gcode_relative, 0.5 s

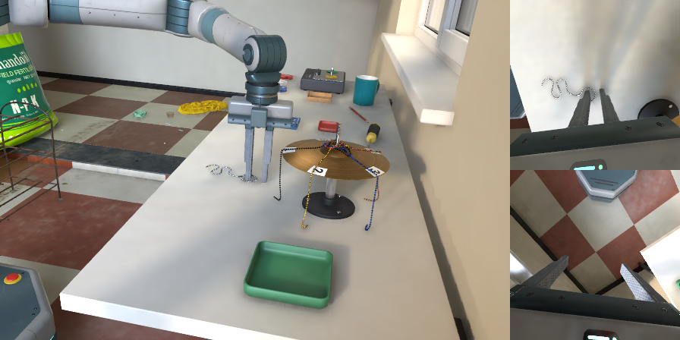R 692 -4 958, 0 0 -100, 0 100 0, 128. L 495 671 752, 0 0 -100, 64 77 0, 23. Camera 1219 159 1153, -75 53 -40, 55 83 6

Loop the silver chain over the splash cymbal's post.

T1 G91 G1 X0.0 Y0.1 Z0.0
T2 G91 G1 X-0.3 Y0.4 Z1.2 A0.0 B0.2 C0.0 S0.0
